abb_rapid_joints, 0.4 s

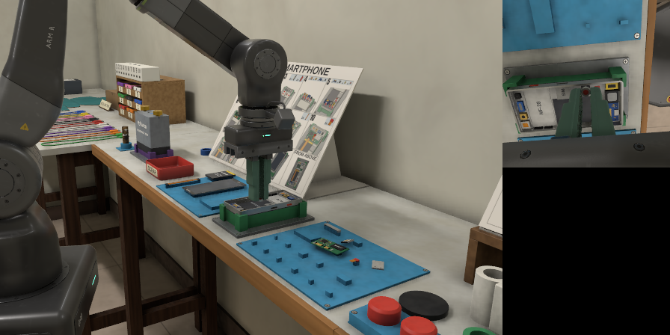R joints -13 25 100 -1 55 80, 470 25 61, 0 -1 -100, -92 -39 0, 9. Torso joints 345. Camera 340 -779 333, 14 95 -27, 99 -14 0
MoveAbsJ [-12.9,25.3,99.6,-0.5,55.2,80.2], vmax, fine, tool0;
g_MoveTo 8.6;
Set_torso [345.4];

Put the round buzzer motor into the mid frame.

MoveAbsJ [-13.8,25.8,100.2,-0.2,54.2,81.0], vmax, fine, tool0;
g_MoveTo 8.0;
